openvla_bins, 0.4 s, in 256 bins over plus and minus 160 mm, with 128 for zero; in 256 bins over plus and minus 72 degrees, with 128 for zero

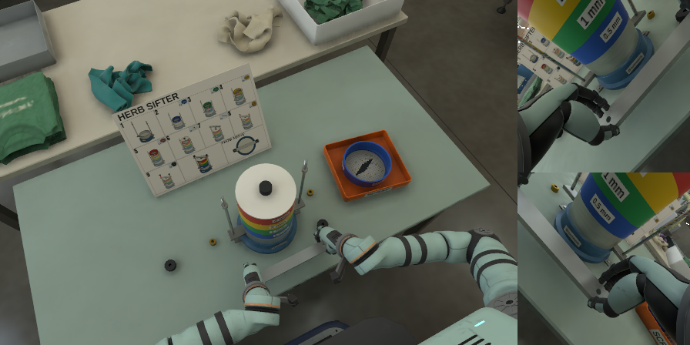R 186 204 1018, 3 46 89, -54 -74 40, 24, tips 14 22 104, 18 59 105, 3 58 105. L -10 294 979, 3 46 89, 35 82 -44, 23, tips 14 -22 104, 20 -59 105, 4 -58 104. Base. Camera 1062, -3 -46 -89

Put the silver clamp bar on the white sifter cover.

121 85 67 128 128 128 29 127 123 131 128 131 130 128 130 129 121 85 67 128 128 128 28 127 134 133 128 123 131 127 127 129 128 128 128
